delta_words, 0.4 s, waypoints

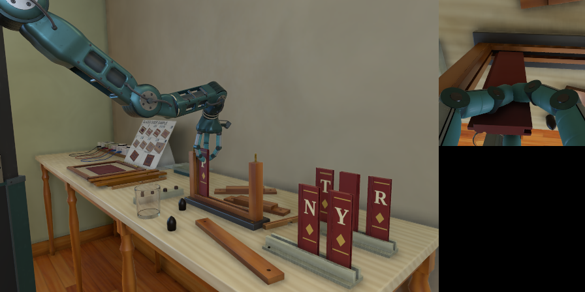R -49 181 1087, -9 100 3, 18 5 -98, 4, tips 0 -5 148, 5 3 149, -16 9 152. Base. Camera 364, 0 13 99, 100 2 0

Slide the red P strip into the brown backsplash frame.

R right 2 down 15 near 3 tipaway 4 ccw 1 tipleft 4 open 27t500521485i469482470m538478467 B500500500
